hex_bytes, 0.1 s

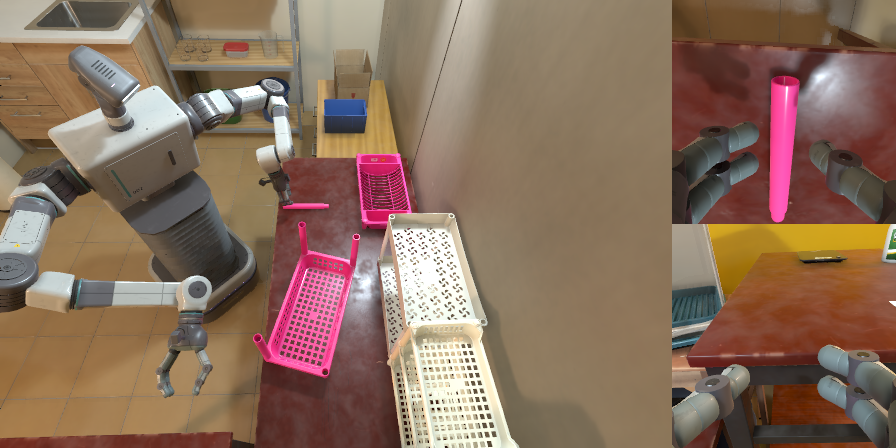R -349 884 139, 4 26 -96, -100 -1 -4, 46, tips 0 -32 145, 12 31 147, -12 31 147. L -175 1067 905, 24 97 1, -2 0 100, 34, tips 0 26 146, 12 -25 147, -12 -25 147. Camera 1138, 2 81 58, 100 -3 0

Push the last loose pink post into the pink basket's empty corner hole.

800800800800800800A30800800800800800800800800800809800825800800800BA5800800800800800800800800800
